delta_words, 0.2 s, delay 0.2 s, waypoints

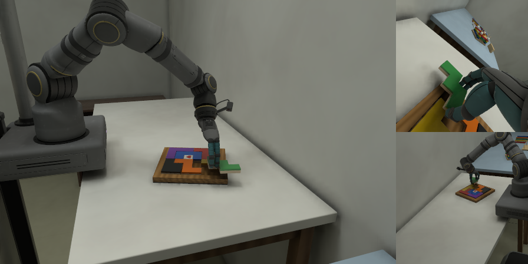R 45 349 715, 5 100 -1, 6 -1 -100, 50, tips 13 8 105, 18 71 105, 4 71 105. Base. Camera 1188, 0 35 94, 100 0 0

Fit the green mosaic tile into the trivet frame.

R left 38 down 6 away 31 cw 5 close 14t501519498i500488499m500493499 B500500500
